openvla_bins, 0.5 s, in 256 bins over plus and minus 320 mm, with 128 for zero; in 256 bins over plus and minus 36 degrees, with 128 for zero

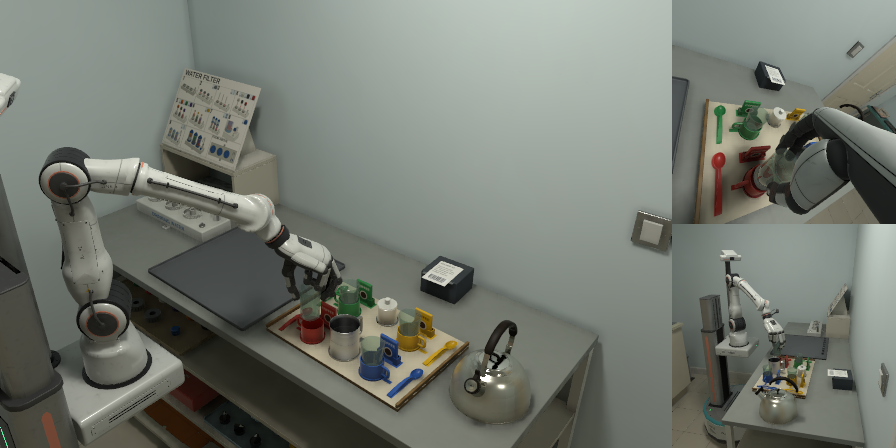R -68 179 1667, -1 87 49, 99 -7 14, 48, tips 21 31 177, 34 101 178, 9 101 178, -14 60 80, -31 60 72. Base. Camera 1113, -1 -88 -48

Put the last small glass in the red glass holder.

129 130 128 128 127 127 64 128 128 128 128 128 128 128 128 128 128 128 128 128 128 128 128 128 128
